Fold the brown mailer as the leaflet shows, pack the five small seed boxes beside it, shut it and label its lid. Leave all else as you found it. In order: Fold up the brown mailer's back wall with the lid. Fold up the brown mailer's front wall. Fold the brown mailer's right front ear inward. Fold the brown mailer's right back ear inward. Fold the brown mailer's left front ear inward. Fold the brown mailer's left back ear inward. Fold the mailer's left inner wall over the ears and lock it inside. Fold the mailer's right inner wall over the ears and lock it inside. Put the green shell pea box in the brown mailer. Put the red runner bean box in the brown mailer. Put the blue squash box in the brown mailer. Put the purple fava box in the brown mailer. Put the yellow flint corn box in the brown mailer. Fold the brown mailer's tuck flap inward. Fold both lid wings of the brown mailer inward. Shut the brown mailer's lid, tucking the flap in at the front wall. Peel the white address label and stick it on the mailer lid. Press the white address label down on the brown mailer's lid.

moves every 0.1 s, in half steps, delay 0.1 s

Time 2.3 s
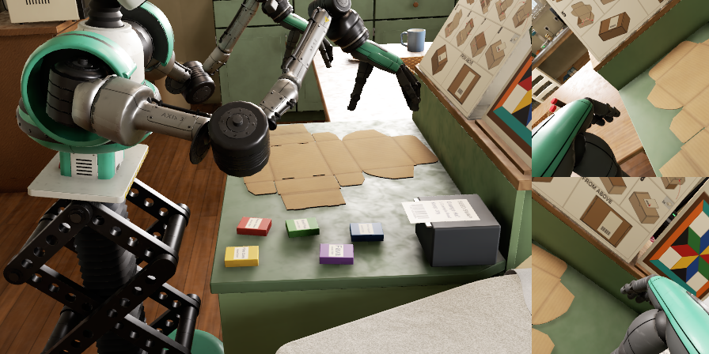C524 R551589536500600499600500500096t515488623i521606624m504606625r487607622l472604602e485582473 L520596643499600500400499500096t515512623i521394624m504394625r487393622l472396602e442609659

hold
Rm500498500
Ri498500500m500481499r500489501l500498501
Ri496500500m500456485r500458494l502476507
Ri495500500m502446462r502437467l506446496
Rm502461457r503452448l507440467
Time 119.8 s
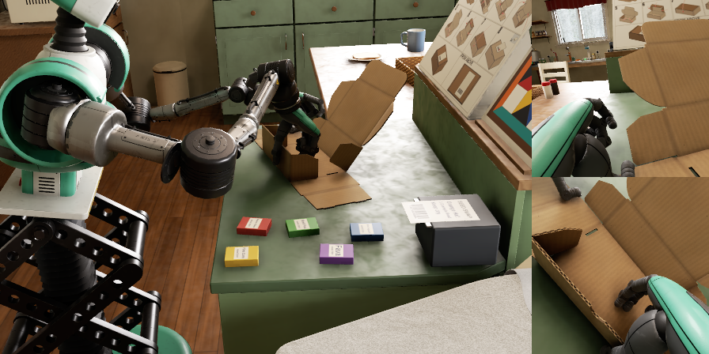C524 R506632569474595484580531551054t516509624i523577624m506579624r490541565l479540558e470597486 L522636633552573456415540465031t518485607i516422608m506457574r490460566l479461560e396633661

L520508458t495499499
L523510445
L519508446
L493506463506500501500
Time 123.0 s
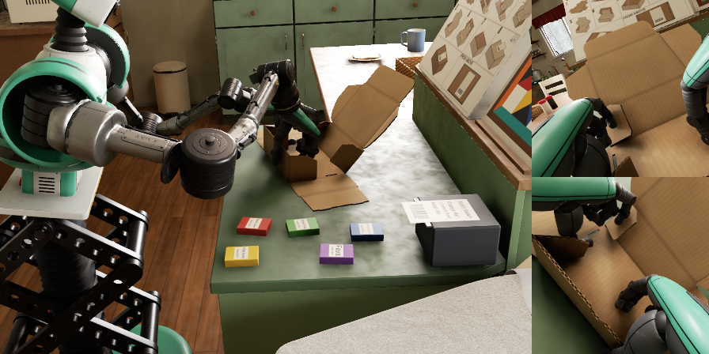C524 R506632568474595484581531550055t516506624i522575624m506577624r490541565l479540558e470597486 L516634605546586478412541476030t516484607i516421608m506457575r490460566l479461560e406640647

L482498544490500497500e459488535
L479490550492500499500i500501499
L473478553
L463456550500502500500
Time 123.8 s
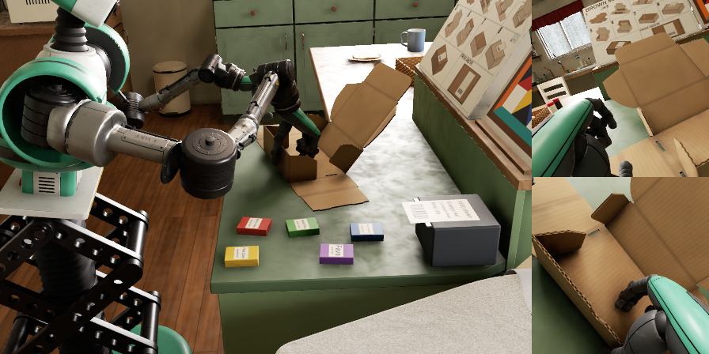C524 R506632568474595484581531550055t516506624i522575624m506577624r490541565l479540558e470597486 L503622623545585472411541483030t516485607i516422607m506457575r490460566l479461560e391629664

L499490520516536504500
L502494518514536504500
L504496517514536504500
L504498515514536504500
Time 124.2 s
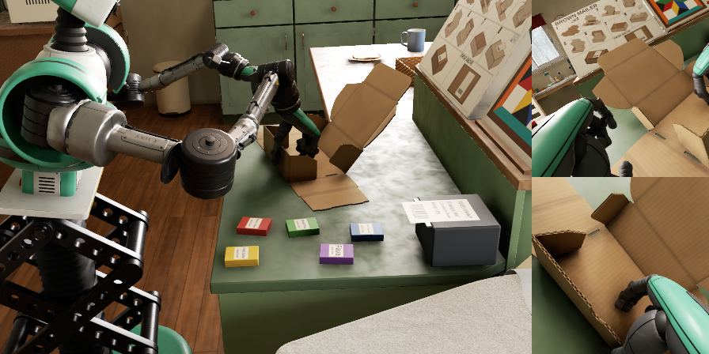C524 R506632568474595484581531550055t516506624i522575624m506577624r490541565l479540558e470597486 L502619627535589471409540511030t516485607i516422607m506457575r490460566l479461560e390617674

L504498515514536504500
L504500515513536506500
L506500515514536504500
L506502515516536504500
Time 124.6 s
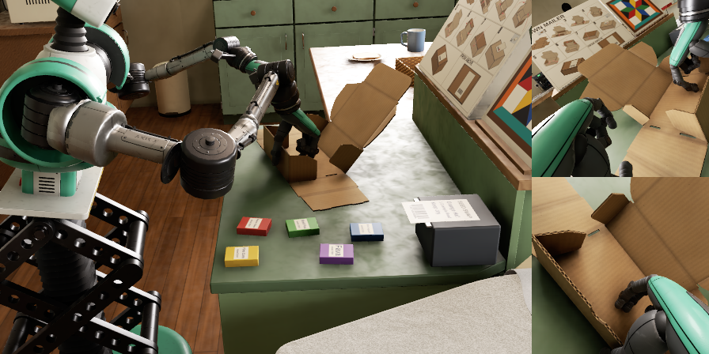C524 R506632568474595484581531550055t516506624i522575624m506577624r490541565l479540558e470597486 L502618629525593473414534538030t516485607i516422607m506457575r490460566l479461560e394611678

L504502513516536504500
L504502513514536504500
L506506515514536504500
L506508515514536504500
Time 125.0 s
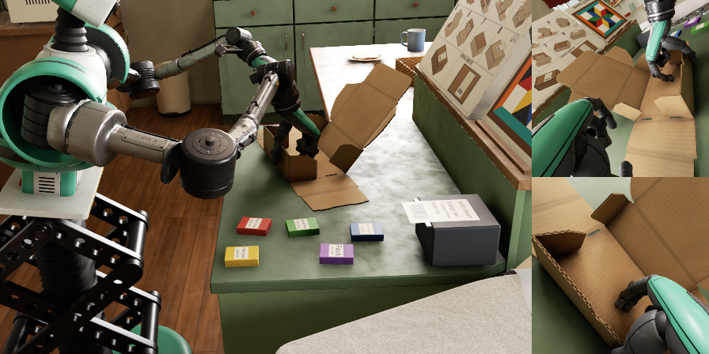C524 R506632568474595484581531550055t516506624i522575624m506577624r490541565l479540558e470597486 L502618632517596477427528562030t516485607i516422607m506457575r490460566l479461560e401610677

L506510517516534504500
L504514517516534504500
L504524519514534504500
L501552522510526503500
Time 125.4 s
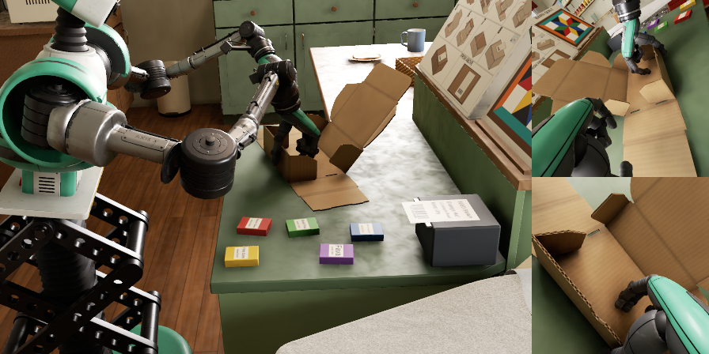C524 R506632568474595484581531550055t516506624i522575624m506577624r490541565l479540558e470597486 L502621635509598484445518581030t516485607i516422607m506457575r490460566l479461560e409609675

L499572524508516503500
L498556516504508501500
L501522506
hold
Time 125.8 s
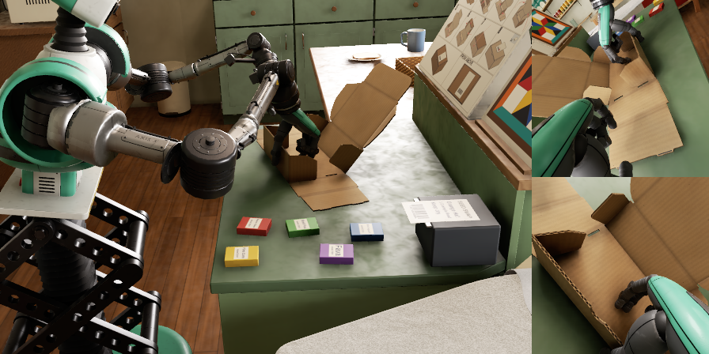C524 R506632568474595484581531550055t516506624i522575624m506577624r490541565l479540558e470597486 L501632639507599488454514588030t516485607i516422607m506457575r490460566l479461560e410611673

hold
hold
R496526499i502505501 L510526499500504502500
R494530499t499504500i502506501l500499501 L517548496500506502500
R494532499t499502500i502510501m500508501 L515550496
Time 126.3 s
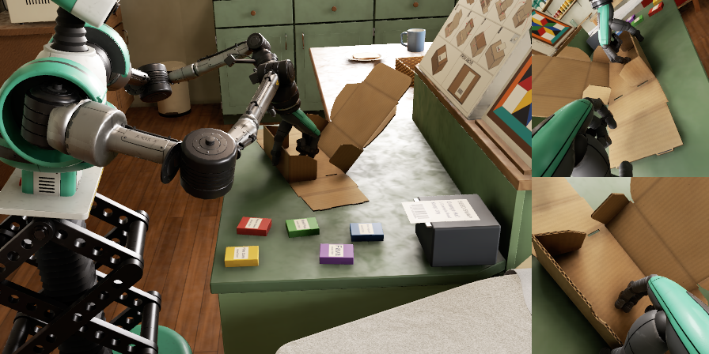C524 R506632568474595484581531550055t516506624i522575624m506577624r490541565l479540558e470597486 L501633639507599488455514588030t516485607i516422607m506457575r490460566l479461560e411612673

R494534499t499501501i502512502m500510502r500500501 L508536499500502502500
Ri502513502m500511502l500500501 L504520501
R494536497i502516502m501513502
R496536499i503517501m501514502
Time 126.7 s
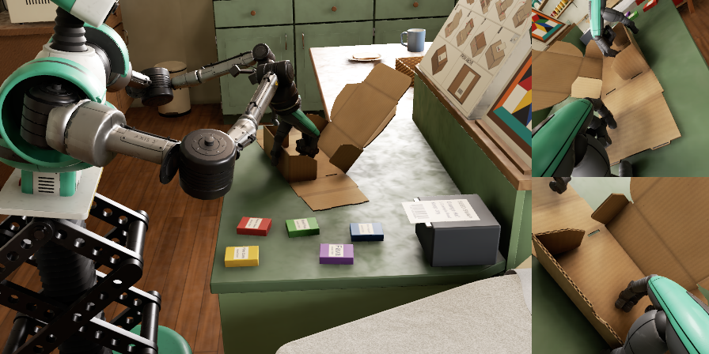C524 R506632568474595484581530550057t515505624i522576624m506578624r490540566l479539559e470597486 L502639638506599488457514589030t515484607i516422607m506457575r490460566l479461560e412614671

Ri504519501m501515502
Ri504521501m501516503
Rt500503499i505523500m501517502 L507510495
Ri505525499m501519502 L507508489t501500500
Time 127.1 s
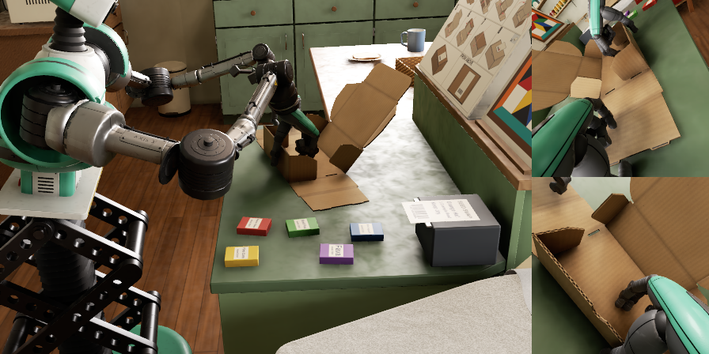C524 R506632568475595484581530550058t515506625i522577624m506580624r490541566l479539560e470597485 L502639638506599488457513589030t515484607i516422607m506457575r490460566l479461560e412614671

Ri506527499m501520502 L510506483
Rt500499500i506529498m501521502 L510504485
Ri506529498m501522502 L507504489t501500500
Ri507530497m501523501
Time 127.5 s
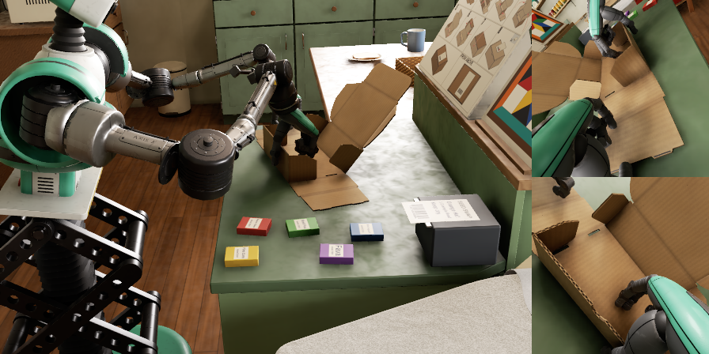C524 R505632568475595484581530550057t515508624i522578625m506581624r490541566l479539560e470597485 L503639636506599488457513589031t515486607i516422607m506457575r490460566l479461560e413614670

Ri507531497m501524501 Lt502498499
Ri507532496m501525501 L509506495t503497499
Ri507532496m501525501
Ri507533495m501525501 Lt503496499
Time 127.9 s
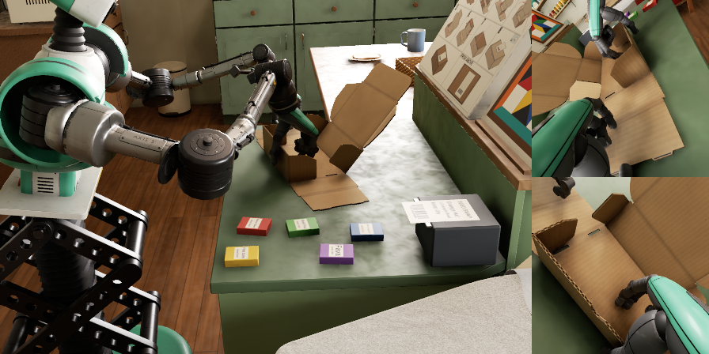C524 R505632568475595484581530550060t515507624i523580625m506584624r490541566l479539560e470597485 L503639636506599488457513589032t515487608i516422607m506457575r490460566l479461560e413614670

Ri507533495m501526501
Ri507533495m502526501 Lt503495498
R502542502i507532494
Ri507532494m502526500
L507504493t503495497
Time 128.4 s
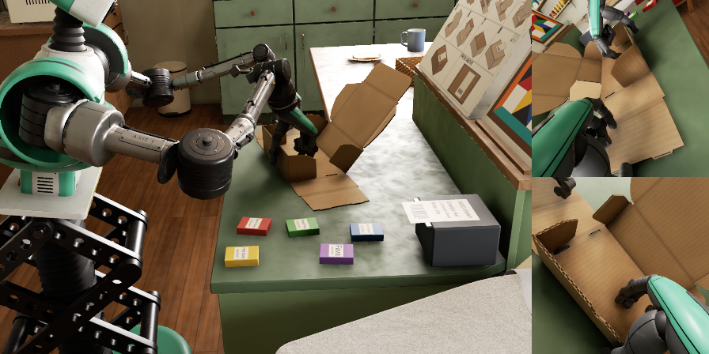C524 R505631568475596484581529550063t515507624i524584625m506585625r490541566l479539560e470597485 L503639636506599488457513589031t515486608i516422607m506457575r490460566l479461560e413614670

Ri506530494m503526500 L507502493
Ri505530494 L507498493
L507494491
Ri504529494m503525499 L507492489
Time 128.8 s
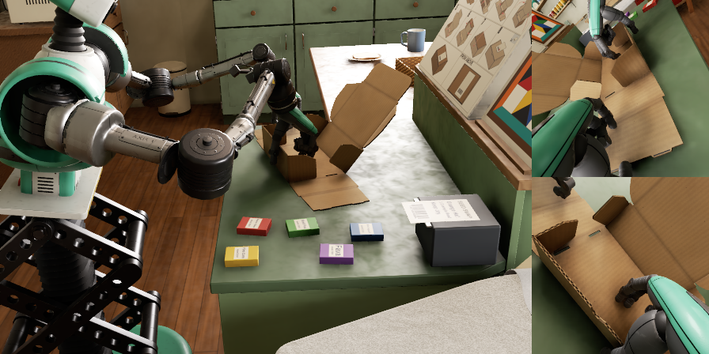C524 R505631568476596484582529550065t515507624i525586625m506586625r490541566l479539560e470597485 L503639636506599488457513589030t515484607i516422607m506457575r490460566l479461560e413614670

L507488489
L510484485
Ri503527494 L510482483
L511480479
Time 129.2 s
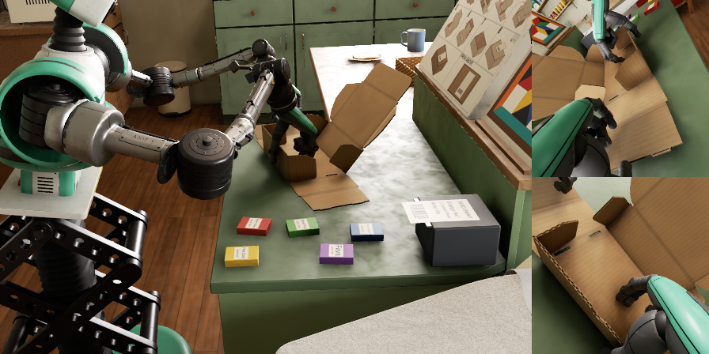C524 R505631568476596485582529550067t515507624i525588625m506589625r490541566l479539560e470597485 L503635636506599488457513589029t515484607i516422607m506457575r490460566l479461560e414613670

Rm503522500 L512478473
Ri503525495 L514478470t504497498
Ri502524495m504521500 L515482466
Ri502523495m504520500 L515488466t504498498
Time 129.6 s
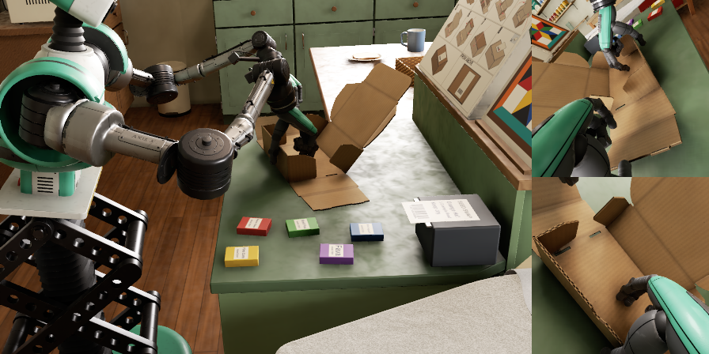C524 R505631568476596485582528550068t515507624i525589625m506589625r490541566l479539560e470597485 L503629633506599488457514589028t515483606i516422607m506457575r490460566l479461560e417612670

L514492470t504500499
Ri502522496m504519501 L510494485
Ri501522496 L505494511t503503500
Ri501521496m503518501 L500498534t500503500
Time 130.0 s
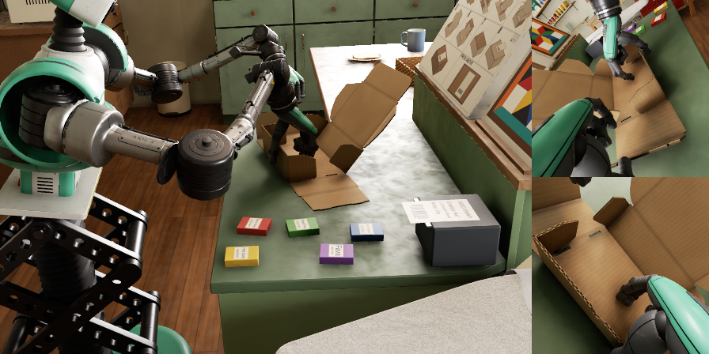C524 R505631568476596485581528551068t515507624i525589625m507589625r490541566l479539560e470597485 L505624628506599488457513589026t519481606i516422607m506457575r490460566l479461560e420611669

Ri500521496 L496514546500498500500t497503501
Ri500520496m503517501 L496534546
Rt500500501i500520497 L499548538
Ri500519497 L503556525
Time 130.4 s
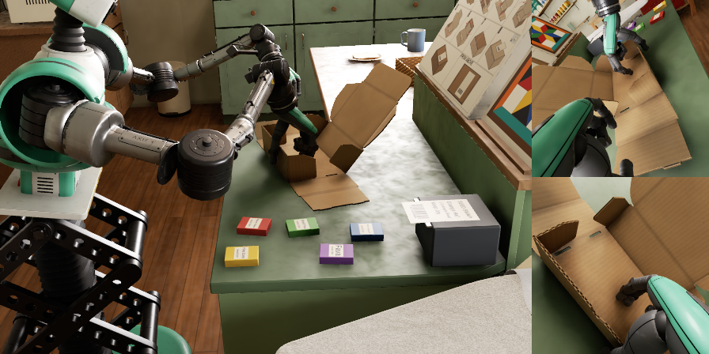C524 R505631568476596485581528551068t515507624i525589625m506589625r490541566l479539560e470597485 L502626635506599488456514589029t517484607i516422607m506457575r490460566l479461560e415611671

Rm503516501 L507560511
Ri499513498m502511501 L508554503500500502500
Rt500512499i499497500m500497500r500500498l500500498 L510532501
Rt501524497i499489500m500489499r500500497l501500497
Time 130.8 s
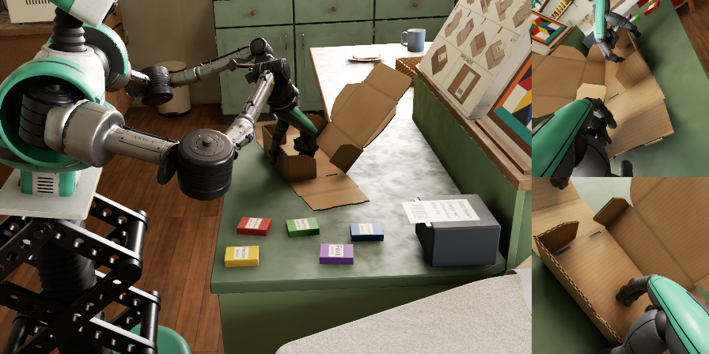C524 R505631568476596485581528551068t515506625i524588625m506589625r490541566l479539560e470597485 L502636638506599488456514589029t516484607i516422607m506457575r490460566l479461560e412614671

Rt502528496i499487500m500488498 L506504501
Rt501516499i499493501m500494500r500500497l501501497
Rt500507500i500496501m500503500r500500497
Rt500501500i500498501m500507501l500500498
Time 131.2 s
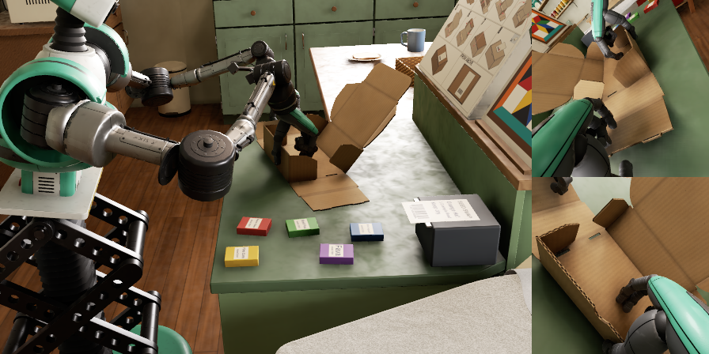C524 R505632569477596486581527551049t516516624i523584624m506576624r490540563l479539556e469598485 L502637638506599488456514589029t516484607i516422607m506457575r490460566l479461560e412614671

Rt499499501i500500501m500507501r500500497l500500498 L508506501
Rt499497501i500502501m500505501l500500498 L510506501
Rt500498501i500503502m500505501r499501498l500501499 L508506501
Ri500504501r499501500
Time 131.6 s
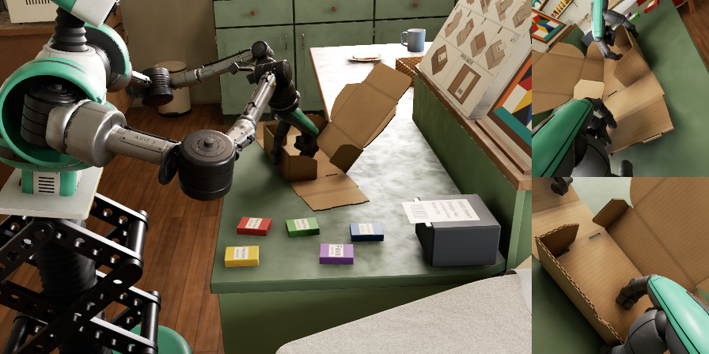C524 R506632569476596486581528551059t515509624i523583624m506582624r491540559l479540554e470598485 L502638638506599488456514589029t516484607i516422607m506457575r490460566l479461560e412614671

Rt500501500m500506501r500501502l500500501
Rt500501500l500500502 L506504501
Ri501505501r500500503l500499503
Rt500501500 L507508491
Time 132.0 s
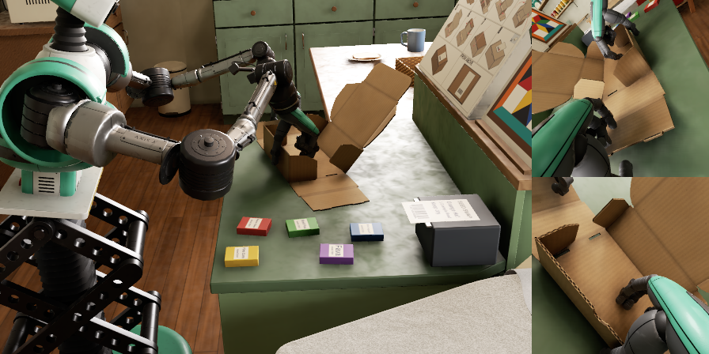C524 R506632569476596486581528551062t515506624i523583624m506582624r490541560l478540554e470598485 L502638638506599488456514589029t516484607i516422607m506457575r490460566l479461560e412614671

Rt500501500r500499502l501500502 L511512479
Rt500501500r500499502 L514510470
Rt500501500 L516504466
Rl500500501 L514490468498500500500
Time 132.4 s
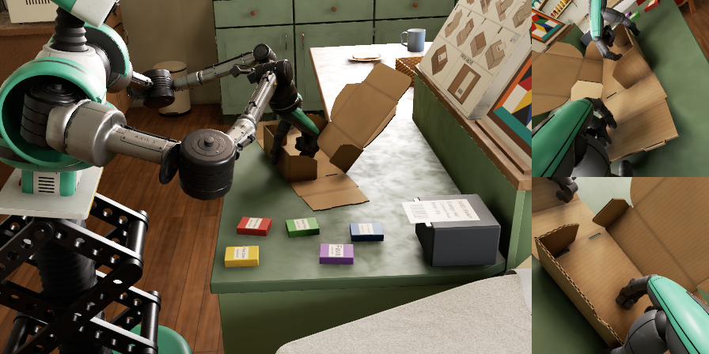C524 R506632569476596486581528551062t515505624i523583624m506582624r490540563l479540557e470597485 L504639635506599488456514589029t516484607i516422607m506457575r490460566l479461560e414615669

Rr500500501 L512474473
Rt500501500 L511462479496500498500
L511460477494500497500
Rt500501500 L511460477494500499500t499500500
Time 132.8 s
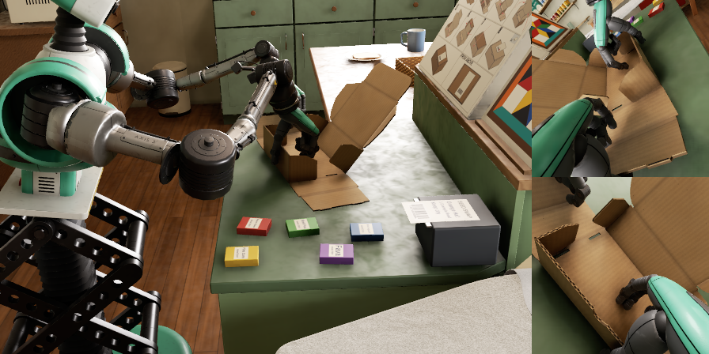C524 R506632569476596486581528551062t515505624i523583624m506582624r490540564l479540558e470597485 L505635629506599487456515589030t516484607i516422607m506457575r490460566l479461560e417615668

L511458479494500499500e514488500
L511462477494500497500
L512464473494500497500
L514468468494500499500
